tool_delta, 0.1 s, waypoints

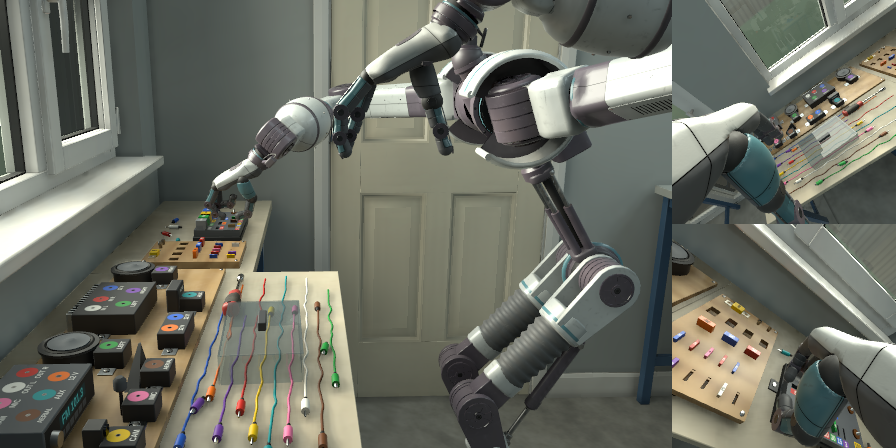R -279 417 1672, -5 99 9, -100 -5 3, 10, tips 24 37 134, 26 79 136, 9 55 88. L 85 117 922, 0 100 0, 100 0 -1, 119, tips 22 14 152, 30 -130 154, 6 -130 154. Base. Camera 487, 0 25 97, 100 0 0

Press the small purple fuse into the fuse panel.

R601481491499500500499t500500500i500501500m500499505 L500500500500500499500 B500500499
